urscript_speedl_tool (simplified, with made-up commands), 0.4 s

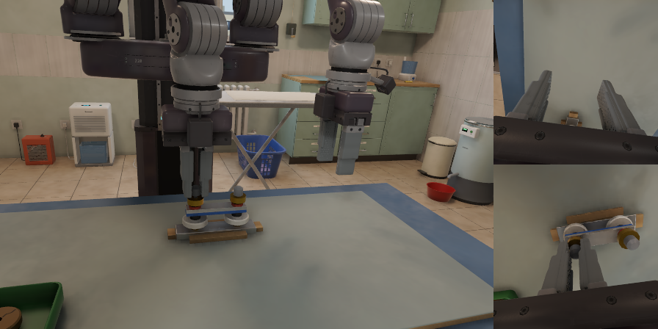R -66 215 481, 0 100 1, 96 0 27, 14. L 165 187 563, 0 100 -1, 26 -1 -97, 60. Base. Camera 308, 2 34 94, 100 -6 0

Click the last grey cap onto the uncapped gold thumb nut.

right: speedl(in_tool([-0.001, 0.002, 0.009, 0.00, 0.00, 0.00]), a=5)
right: rq_move(225)
left: speedl(in_tool([0.000, 0.000, 0.000, 0.00, 0.00, 0.00]), a=5)
left: rq_move(91)
set_base([0.000, 0.000, 0.000])
